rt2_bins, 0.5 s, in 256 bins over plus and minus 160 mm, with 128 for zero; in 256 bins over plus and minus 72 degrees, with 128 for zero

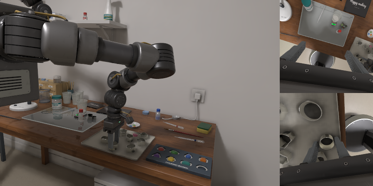R 421 -243 790, 0 0 -100, -98 -20 0, 44. L 425 201 1161, 25 7 -97, 28 -96 0, 110. Base. Camera -191 -743 1209, 83 51 -22, 54 -84 6

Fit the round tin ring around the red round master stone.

0 128 128 128 128 128 128 159 128 128 128 128 128 128 0 128 128 128
